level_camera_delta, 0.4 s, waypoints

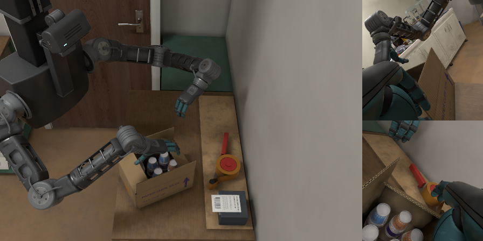R -44 1190 827, 1 100 1, 90 -1 43, 96, tips 15 -36 106, 21 129 107, 4 131 108, -13 131 105. L 53 1168 1057, -20 96 -18, 61 27 75, 11, tips 15 -34 124, 21 -59 125, 4 -60 125, -13 -60 122. Base. Camera 1398, 3 76 65, 100 -5 0

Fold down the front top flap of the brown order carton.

R512572502500500501500i500500500m500501499r500500500 L421495477538455492501t500501501i500500500m500500500 B500500500
